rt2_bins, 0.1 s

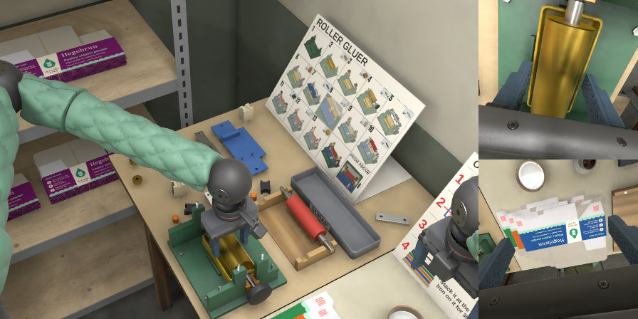R 752 2 303, 0 0 -100, 0 -100 0, 110. L 575 386 70, 0 -1 -100, -100 0 0, 59. Base. Camera 226 -247 1103, 35 59 -73, 87 -49 1

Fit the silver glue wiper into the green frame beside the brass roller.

0 128 128 128 128 128 128 0 129 132 144 128 128 128 118 128 128 128
